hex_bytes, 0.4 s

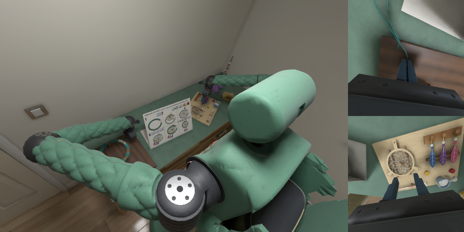R 433 960 1044, 0 100 -1, 48 1 88, 41. L -162 1085 638, 0 100 0, 66 0 -75, 2. Base. Camera 1130, 12 76 64, 99 -16 0

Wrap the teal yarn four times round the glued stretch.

800800800800800800A1B81B8AB80B8007FE922F92800800800
